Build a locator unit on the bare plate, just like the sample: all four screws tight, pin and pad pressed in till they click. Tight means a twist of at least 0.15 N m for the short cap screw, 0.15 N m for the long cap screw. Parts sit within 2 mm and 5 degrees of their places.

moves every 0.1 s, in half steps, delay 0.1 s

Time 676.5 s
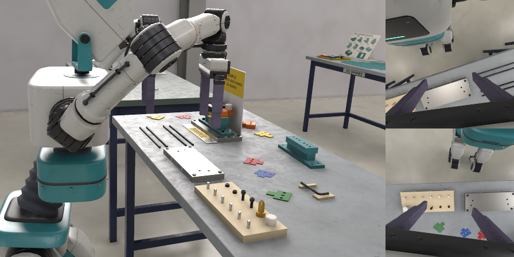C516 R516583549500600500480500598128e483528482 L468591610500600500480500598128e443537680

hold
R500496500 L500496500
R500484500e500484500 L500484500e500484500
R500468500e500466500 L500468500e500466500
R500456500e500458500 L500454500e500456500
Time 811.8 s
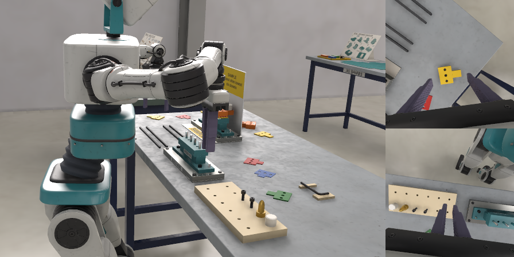C516 R517603544501600501463499593017e497544471 L464628757500600500408500539098e399563720

R506500442
R504500467
R502500490
hold
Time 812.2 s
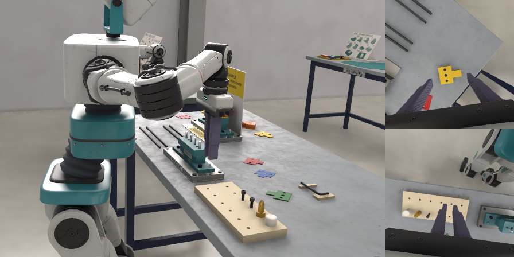C516 R518603530500600501463499593017e486548463 L464628757500600500408500539098e399563720

hold
L499526497
L495548496500498500500
R500500500 L494548498
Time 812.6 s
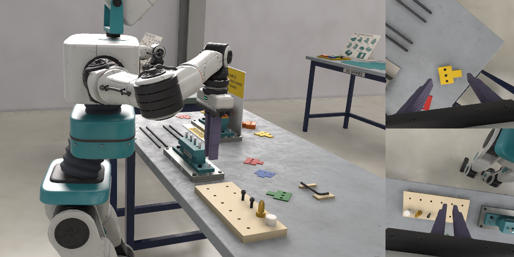C516 R518603530500600500463500593017e486548463 L464632757500600500408500539098e398563720

L498536499
L500520500
hold
hold
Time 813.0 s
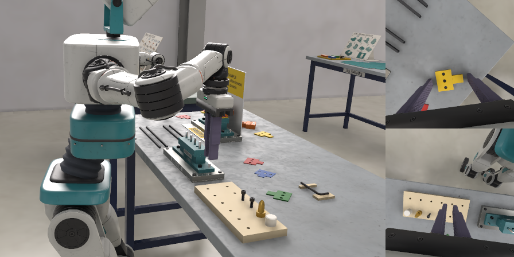C516 R518603530500600500463500593017e486548463 L463638757500600500408500538098e398563720

L500504500500500500460
L500504500500500500460
L500504500500500500460
L500504500500500500460
L500504500500500500460
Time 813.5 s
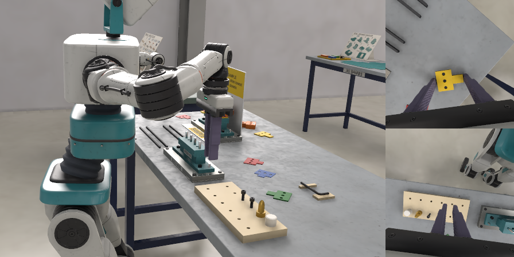C516 R518603530500600500463500593017e486548463 L463638757500600500408500538074e398563720

L500504500500500500490
L500504500500500500490
L500504500500500500490
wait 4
L501476492
L505448476500498500500e493504497
Re500496500 L515444439500492500500e489506496
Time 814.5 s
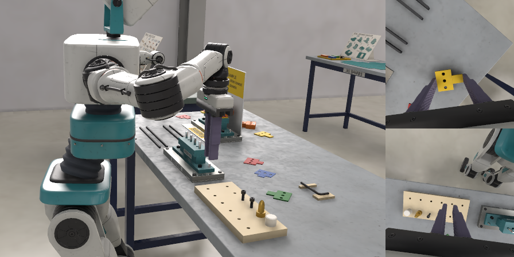C516 R518603531500600500463500593017e486548463 L464633755500600501407500538074e397563719

L525456405499488502500e490510494
L531466390498486499500
L531474385498484499500
L529478383497484501500
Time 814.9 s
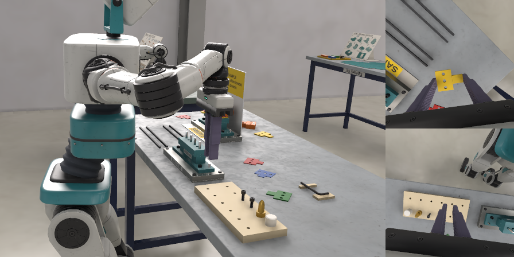C516 R518603530500600500463500593017e486547463 L470625732500600501404500527074e396564718

L530478381497482501500e527494513
L532478381498480499500e535498516
L532478381496480499500
L530478381497478501500
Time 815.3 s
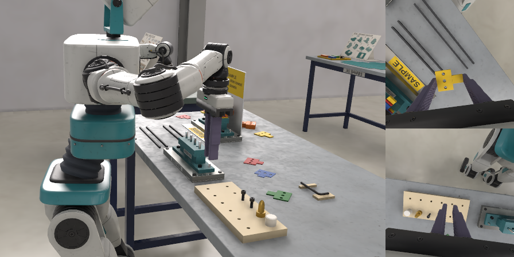C516 R518603530500600500463500593017e486547463 L476620705500600501401500513074e404562722

L530478381497478501500
L532478381498478499500
L532478381498478499500
L533478380496478499500
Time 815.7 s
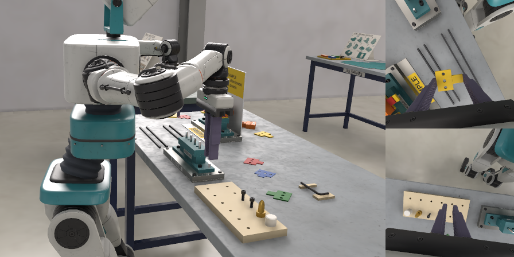C516 R518603530500600500463500593017e486547463 L483615679500600502400500496074e425554726

L531478379496478499500e632446488
L531478379497480501500e640438472
L532478381497480501500e639442454
L533478380498480499500e632446438
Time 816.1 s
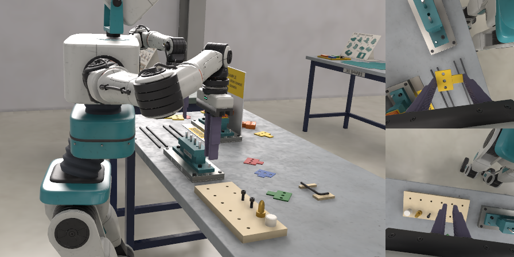C516 R518603530500600500463500593017e486547463 L489610653499600501402500480074e456541720

L533478380498482499500e624450422
L532478381496484499500e608458412
L531480383496484499500e595466408
L527488394498488499500e579474411
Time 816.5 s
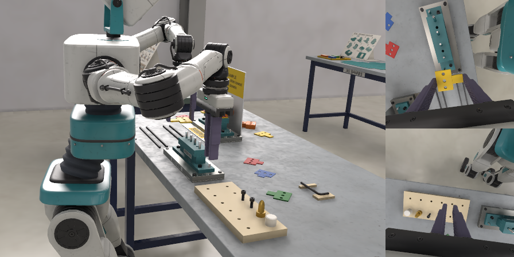C516 R518603530500600500463500593017e486547463 L496606627500600501405500467074e481531700

L522500412498490499500e560484420
L517518440e539498446
L510530470498496499500
L503522486498498499500
